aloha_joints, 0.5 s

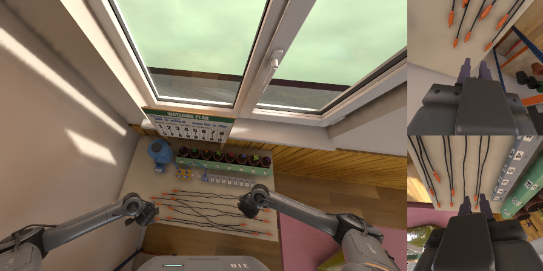R joints 13 47 -71 111 -67 -68 35, 181 -238 144, 4 -20 -98, 98 20 0, 23. L joints 6 56 -69 115 -58 -63 49, 136 293 145, -4 20 -98, -98 -21 0, 23. Torso joints 768. Base. Head 0 66. Camera 219 1 1018, 41 0 -91, 0 -100 0
[0.111, 0.980, -1.205, 2.003, -1.015, -1.096, 0.860, 0.25, 0.228, 0.815, -1.248, 1.942, -1.171, -1.183, 0.617, 0.25, 0.768, 0.000, 0.000, 0.000, 0.001, 1.154]

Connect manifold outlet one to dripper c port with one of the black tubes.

[0.111, 0.982, -1.205, 2.004, -1.016, -1.095, 0.861, 0.24, 0.227, 0.815, -1.249, 1.942, -1.168, -1.183, 0.616, 0.25, 0.768, -0.002, -0.057, -0.222, 0.001, 1.153]
